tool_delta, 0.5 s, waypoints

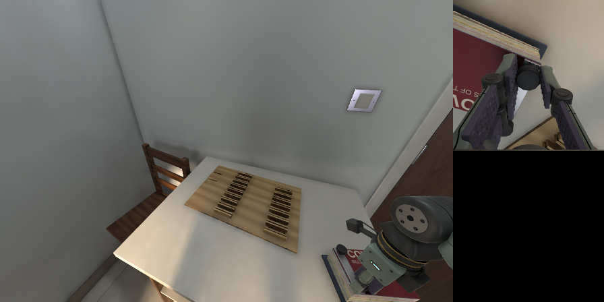R 328 459 155, 0 100 0, -95 0 -32, 24. Base. Camera 551, 0 50 86, 100 0 0

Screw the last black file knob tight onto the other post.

R500500499500500396515
